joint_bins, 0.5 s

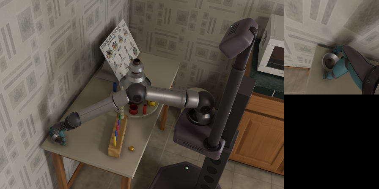R joints -30 80 6 39 -45 35 74, 731 373 19, 2 13 -99, 98 -17 0, 80, tips 15 -1 125, 23 94 126, 7 94 126, -10 40 66, -22 39 60. Torso joints 679. Base. Camera -116 1192 1398, 30 -68 -67, -89 -46 7

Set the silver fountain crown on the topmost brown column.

128 128 128 128 128 128 128 180 128 131 128 128 125 128 128 121 128 128 128 128 128 128 128 128 128 128 128
